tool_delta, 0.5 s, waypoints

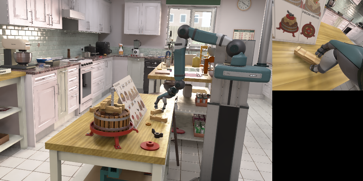R 193 502 1726, -18 97 -17, -67 0 74, 44, tips 15 17 124, 21 76 125, 4 76 125. Base. Camera 531, 1 21 98, 100 -4 0

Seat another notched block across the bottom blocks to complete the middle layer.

R500501500500500500474t500512500i500485500m500486500 B500500500
